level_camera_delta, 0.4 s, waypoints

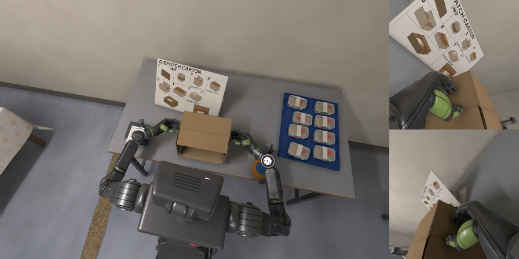R 198 1036 456, -98 0 21, 20 28 94, 36, tips 15 21 124, 21 72 125, 4 72 125, -12 73 122, -28 75 109. L -93 1038 514, 98 0 -20, -19 -29 -94, 36, tips 14 -20 125, 21 -71 125, 4 -72 125, -13 -73 122, -28 -75 109. Base. Camera 1977, 0 90 43, 100 0 0

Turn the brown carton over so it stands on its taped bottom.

R496481509471499506501t499499501i500500500m500501500 L506481508471500506501t502499500i500499501m500499500l500500500 B500500500
